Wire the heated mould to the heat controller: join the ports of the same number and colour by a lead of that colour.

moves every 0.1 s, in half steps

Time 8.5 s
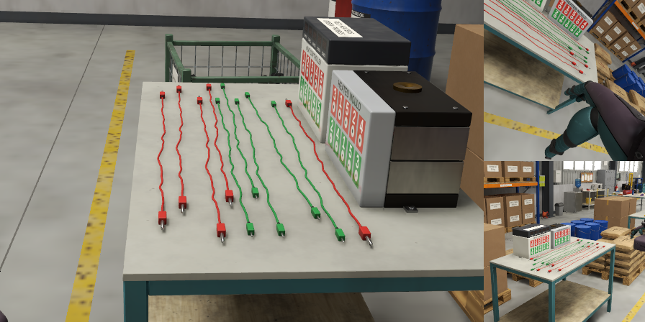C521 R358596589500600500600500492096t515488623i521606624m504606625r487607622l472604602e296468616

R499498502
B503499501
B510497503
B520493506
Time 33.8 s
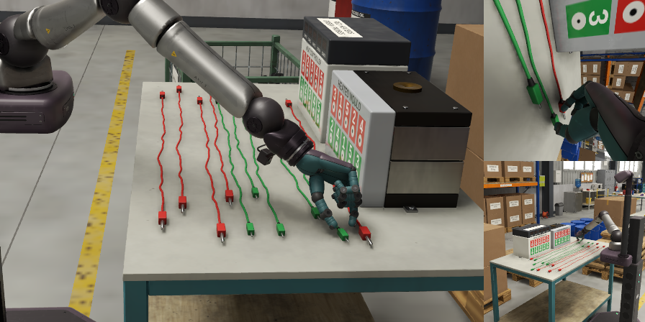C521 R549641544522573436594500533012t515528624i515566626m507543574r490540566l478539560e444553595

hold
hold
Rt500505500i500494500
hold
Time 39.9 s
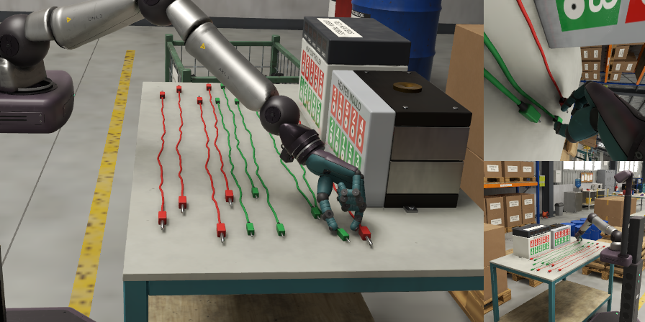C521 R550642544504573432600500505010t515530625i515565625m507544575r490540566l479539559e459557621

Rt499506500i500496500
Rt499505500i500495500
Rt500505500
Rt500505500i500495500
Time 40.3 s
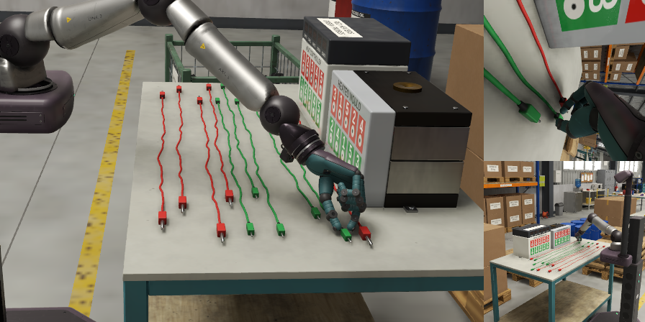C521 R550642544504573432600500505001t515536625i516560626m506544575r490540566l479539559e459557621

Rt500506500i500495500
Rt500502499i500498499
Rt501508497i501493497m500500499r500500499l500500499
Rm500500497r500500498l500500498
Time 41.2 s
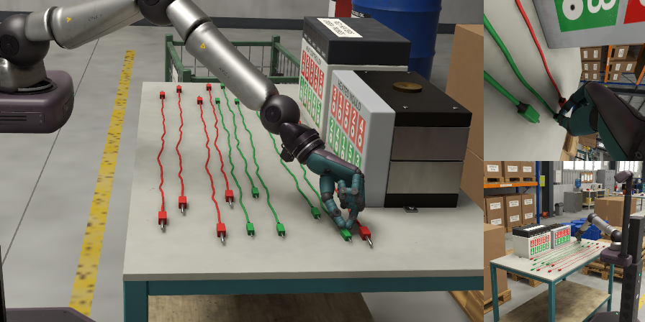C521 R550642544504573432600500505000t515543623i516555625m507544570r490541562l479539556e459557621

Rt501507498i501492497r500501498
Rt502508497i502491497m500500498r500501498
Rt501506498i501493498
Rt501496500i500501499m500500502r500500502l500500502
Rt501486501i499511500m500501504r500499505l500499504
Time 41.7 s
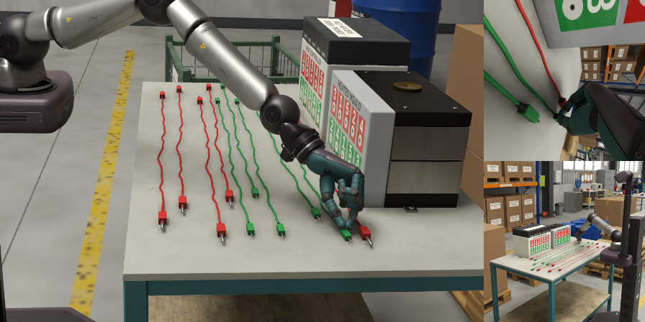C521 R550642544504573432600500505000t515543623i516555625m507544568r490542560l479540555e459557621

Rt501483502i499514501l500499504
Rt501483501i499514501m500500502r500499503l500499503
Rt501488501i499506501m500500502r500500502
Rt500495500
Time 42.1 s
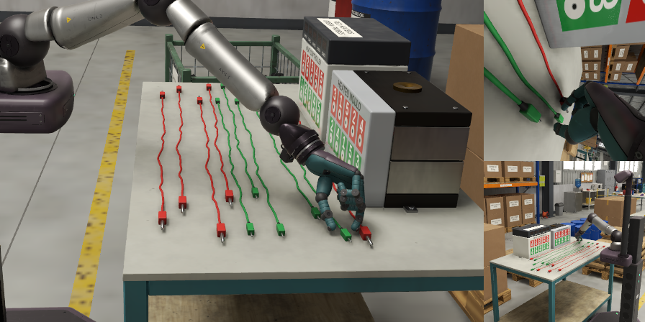C521 R550642544504573432600500505017t515525624i515569625m507545572r491540565l479539559e459557621

Rt499500500
Rm499499501
Rt500502500
Rm500499501
hold
Rm500500501
hold
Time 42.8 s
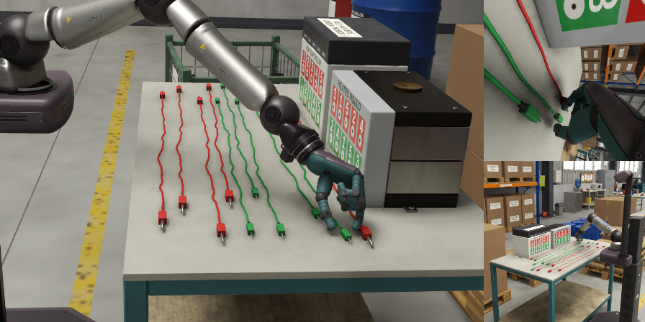C521 R550642544504573432600500505016t515525624i515569626m506544574r491541566l479539559e459557621

R497500500500498500500t500501500i500498500
R497502497500490500500t501506499i501493499m500500499r500500499
R494504495500482500500t500501500i500498500m500499500r499500500
R491508489500470500500t500507498i500493498m500500499r500500499l500500499
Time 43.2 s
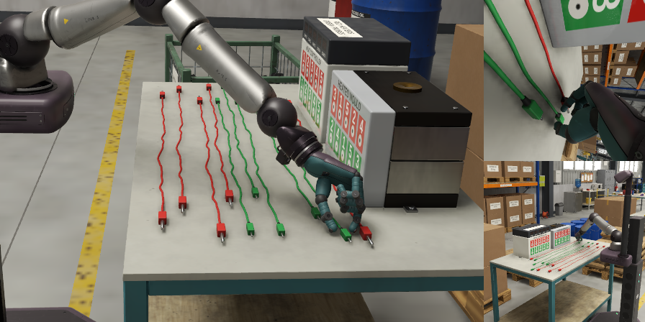C521 R550643544508573432599500511011t515528624i516565625m506543574r490541566l479539559e457556617

R492506488500464500500t499499500i499502500m500500501r500500501l501500500
R495504488500464500500
R498498490501470498500t500497501l500500501
R498498493i500503501
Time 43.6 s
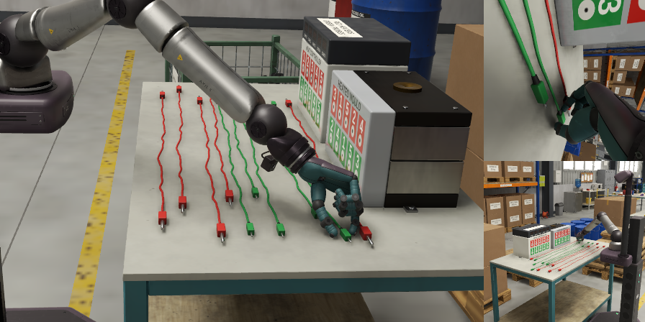C521 R549644542520573435595500530012t515528624i515565625m506543575r490541566l479539560e447555598

hold
hold
hold
hold
Rt500505500i500495500
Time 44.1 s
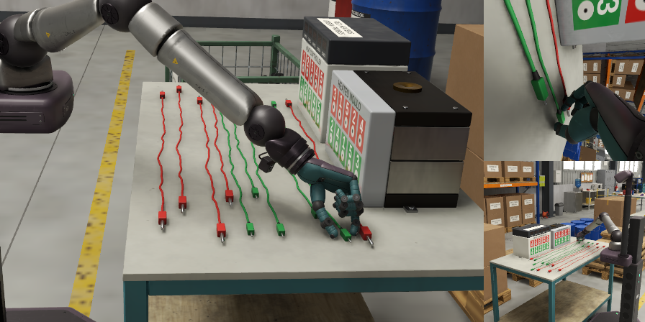C521 R549644542522573436595500532013t515527624i515567626m506543575r490541567l478539560e444556593

Ri500494500
Rt500505500
Rt500504500i501493500
Rt500504500i501493499
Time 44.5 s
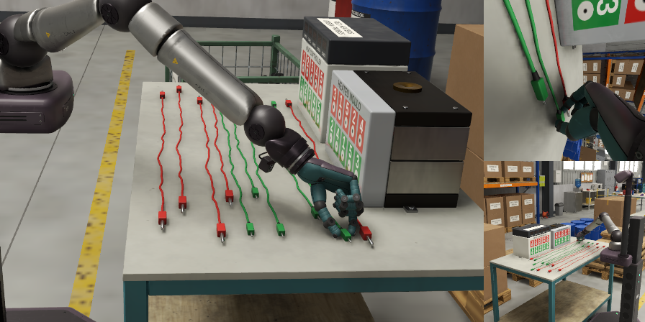C521 R550644542522573436595500532004t515533624i515561626m506543575r490541567l478539560e444556593

Rt500504500i501492499
Rt500504500i501492499
Rt501504499i501493498m500500499r500500499
Rt501511496i502487495m500500497r500500497l501500498
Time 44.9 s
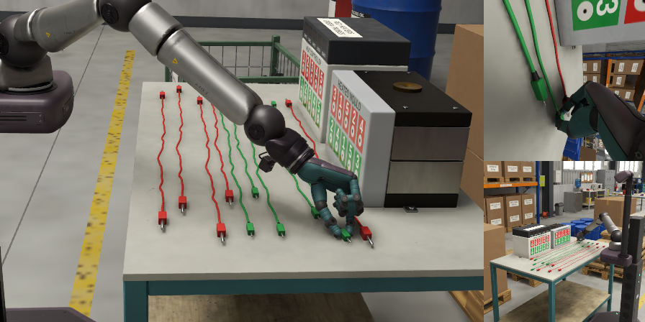C521 R550644542522573436595500532001t515534625i516557626m506543574r490541566l478539560e444556593

Rt502519492i503480491
Rt502520492m500500497r500500497l501500497
Rt503520493i504480492m500500497r500500497l501500497
Rm500500497
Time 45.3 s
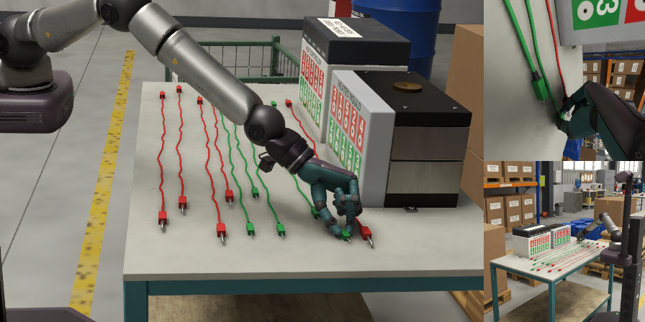C521 R550644542522573436595500532000t515536624i516557626m506544570r490541562l479539556e444556593

Rm500500497r500500497l501500498
Rm500500497r500500497l500500498
hold
R496502505499498502500i501479491m500500497r499500497l500500498
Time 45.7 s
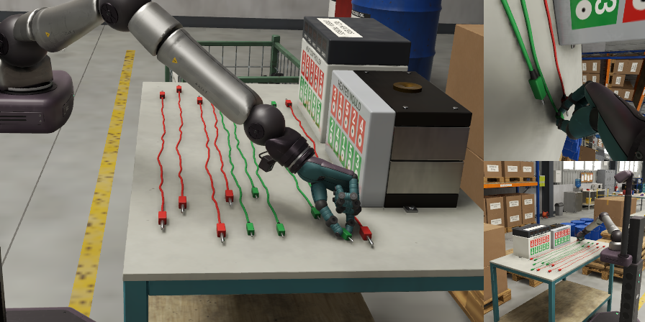C521 R550643541522573435595499532000t514536624i519557626m506544567r491540559l479539554e444556593

R489482507
R480458512499494502500m500500497r500501498l500501498
R470440535496484502500t504514496i503486495
R460442566493470505500t504508497i502491497m500501498r500501499
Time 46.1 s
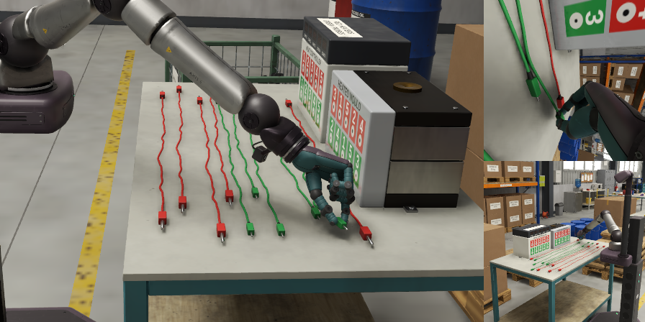C521 R547639543523573435594501535000t514535624i516557626m506544564r490541557l479540552e441551593

R457450592491460508500t503509497r499501499l500501499
R456454602493456512500t503510497i501490497m500501499
R458456603494454513500t502513496i501488496r500501499l500501499
R459460602496454515500t502515495i501486494r500502499
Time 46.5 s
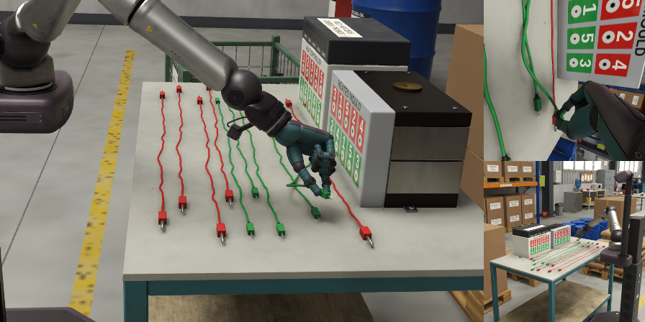C521 R540630561535571440581509558001t516535624i516557626m506545563r490542556l478541551e430541588

R461462600497454516500t502517494i502484493l500501500e446472481
R464466603497454516500t503518494i503482493e456476487
R468472604497454516500t503520492i504481492e465482489
R469478605496454515500e471490488
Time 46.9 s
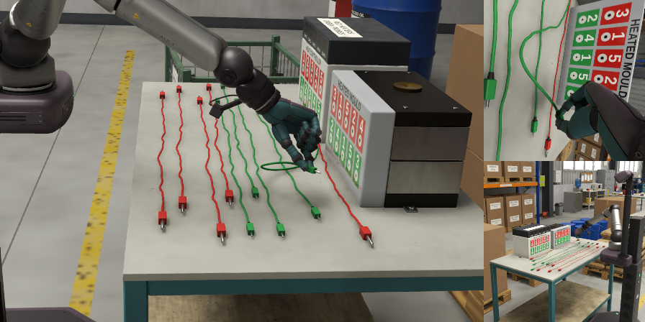C521 R534625578544574448562517576000t516536624i521556626m506545563r490543556l478542551e421536586

R474484606495454512500i502480492
R477488609494454508500i496479490
R481494610492454504500t507514496i494482492
R483500611492454501500t509512496i497483493
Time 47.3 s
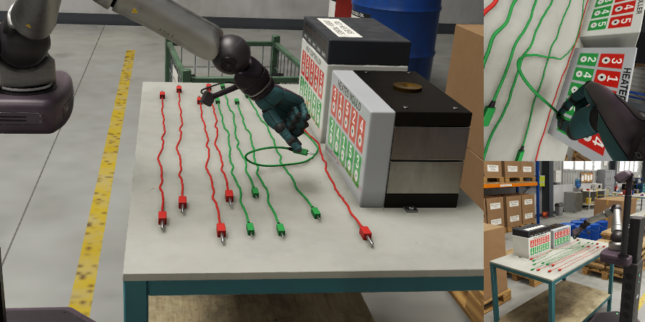C521 R531624596553574458539523589000t513535624i516556626m506545563r490543556l478542551e418535584

R487506612491454498500t508508498i500491497
R491510613491454495500t505512496i501491497
R494514613488454493500t502514496i502488496
R501516608489456491500t501516495i503486495
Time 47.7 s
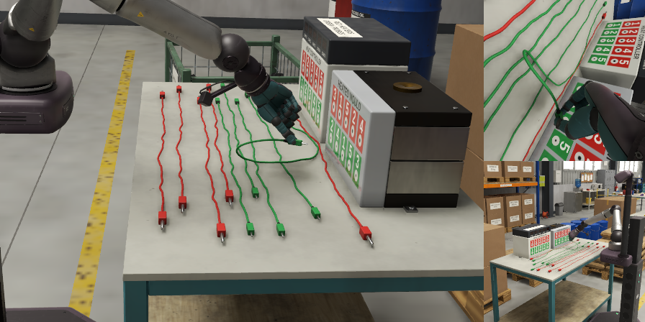C521 R530626615565570469515528595001t518535624i516557626m506545563r490543556l478542551e420538583

R516520597489458491500t500514495i502487495
R533524579491462492500t500511496i501489496
R550524552492470494500t500509497i500490496
R559524526495480496500t501510497i502490497
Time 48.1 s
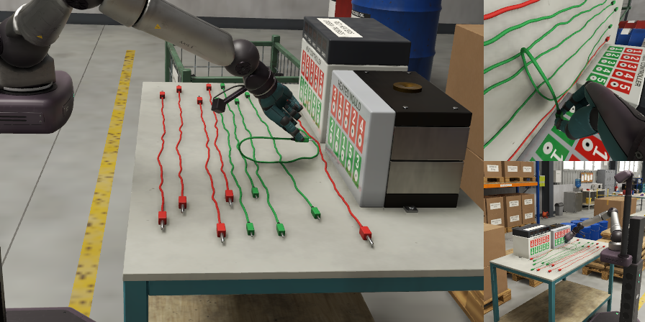C521 R536629627573565480497533594001t517535624i516557626m506545563r490543556l478542551e427545583

R559522508497488497500
R554518501498490499500t501510497i502491497
R537512500
Rt500509497
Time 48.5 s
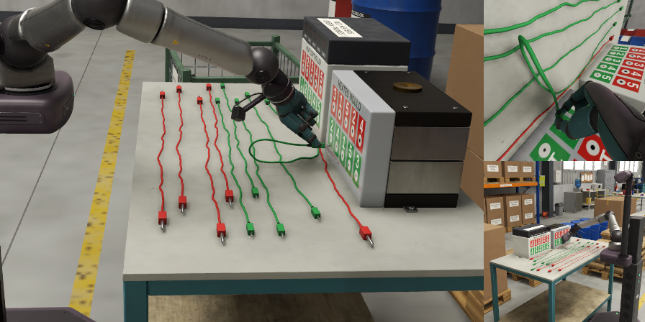C521 R545633628574565483492534594001t517535624i517557626m506545563r490543556l478542551e434553584

hold
hold
hold
hold
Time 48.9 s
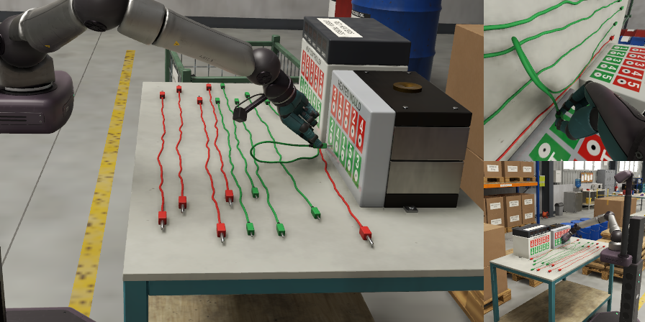C521 R545633628574565483492534594001t516535624i517557626m506545563r490543556l478542551e435554584

hold
R500498500497492503500
R504500498498486506500
R508500499498486506500
R512500502
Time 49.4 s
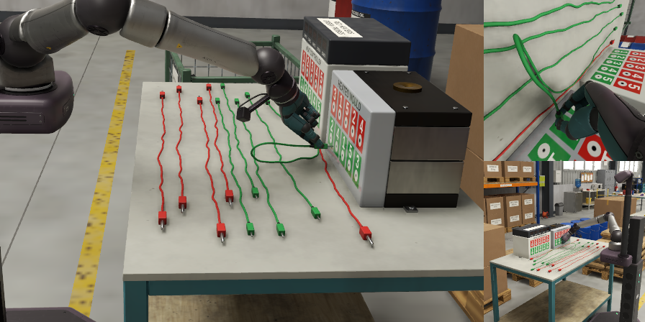C521 R546633628573567487486534593001t516535624i517557626m506545563r490543556l478542551e436557584

R513498503
R513498503
R512498502
R512498502
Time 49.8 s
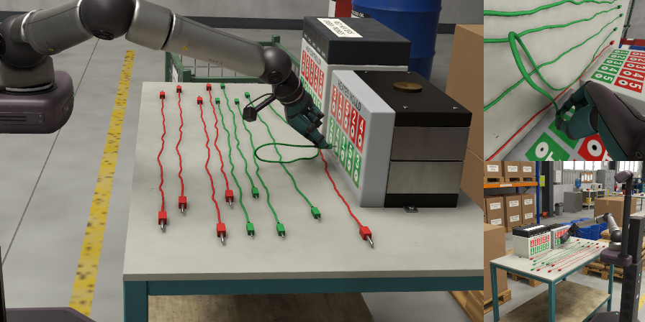C521 R548633628573567487484534593001t516535624i517557626m506545563r490543556l478542551e438558585

hold
R506498500t502511497i501490497
Rt502513496i501488496
Rt502515495i502486495
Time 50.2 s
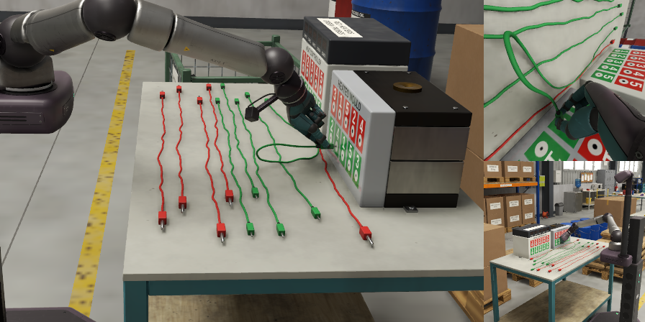C521 R549633628573567487484534593001t517535624i516557626m506545563r490543556l478542551e438559585

Rt501516495i502483494
Rt502518494i503481493
R506496500t503527488i505472486
R514494496t504534483i507466481
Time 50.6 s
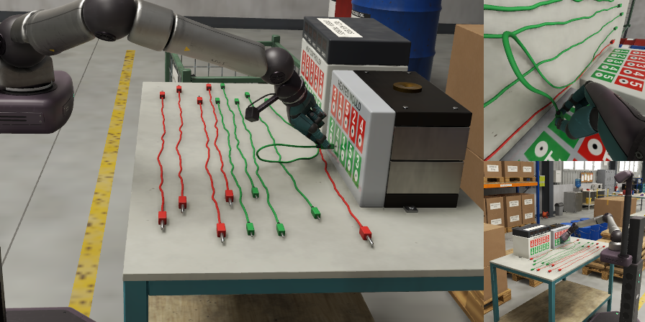C521 R549633628573567487484534593000t516536624i517556626m506545563r490543556l478542551e438559585

R522494495i507466480
R528494498t504535482i507465480
R530494499
hold
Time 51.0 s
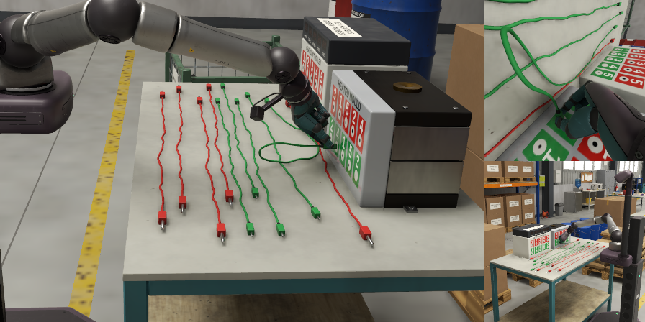C521 R551633628572568488483534593000t518537624i516557626m506545563r490543556l478542551e441560587

R513496497
R501498498
R496500499
R496500499
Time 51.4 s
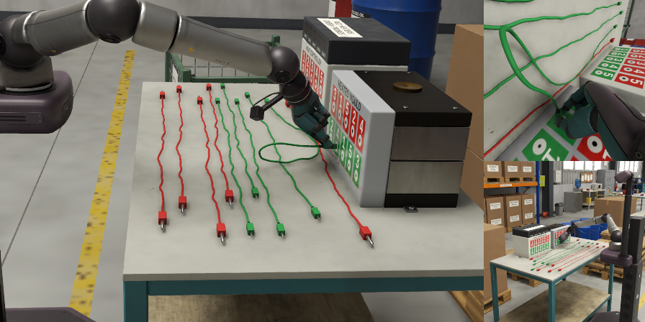C521 R551633628573567488484534593000t518537624i516557626m506545563r490543556l478542551e440560587

hold
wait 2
R500498500t502526488i505472486
Rt501509497i502490497
Rt500499500i500501500
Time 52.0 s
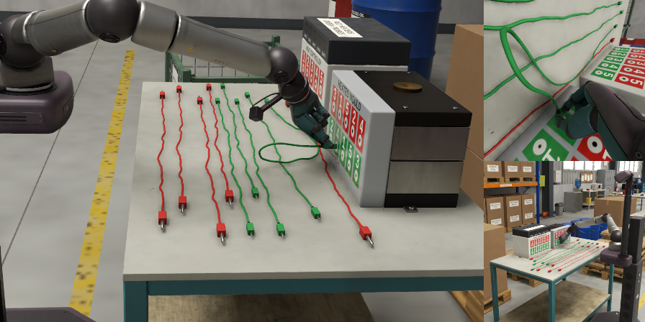C521 R551633628573567488484534593000t518536624i517558626m506545563r490543556l478542551e440560586

Rt500497500i499503500
Rt500495500i499505500
Rt499491500i499509499m500499505r500498503l501498502
Rt498493501m500499504r500496505l500499503
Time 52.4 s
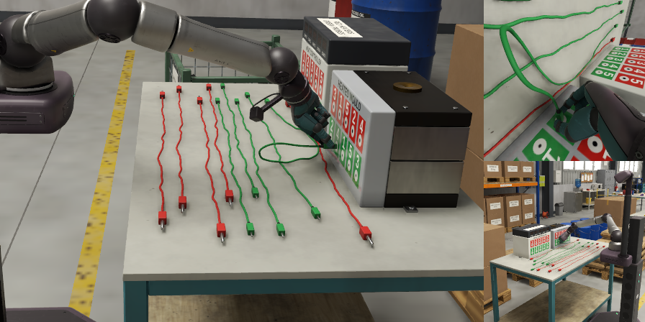C521 R551633628573567487484534593010t517529624i516564626m506544565r490542557l478541552e440560586

Rt498496500i499504499m500499508r500499505l501498506
Rm500500504r500499503l500499503
Rt499501500i500499500m500501504r500500502l501498503
R494496500m500500502r500500502l501499503
